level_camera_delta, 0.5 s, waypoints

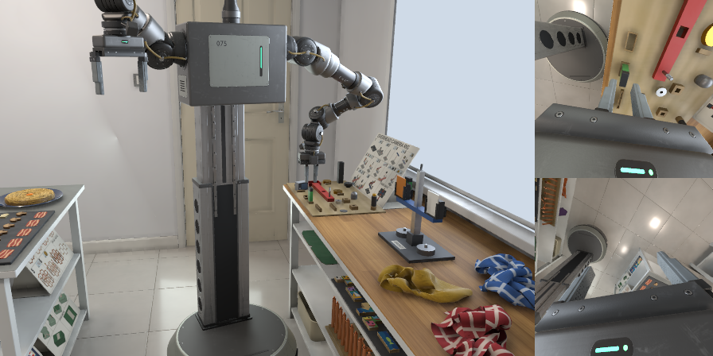R -349 71 1094, 0 100 0, -62 0 -79, 110. L 193 513 1892, 0 100 0, 98 0 18, 26. Base. Camera 629, 0 26 97, 100 0 0

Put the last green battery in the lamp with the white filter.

R500500500 L499541499500501499500 B500500500
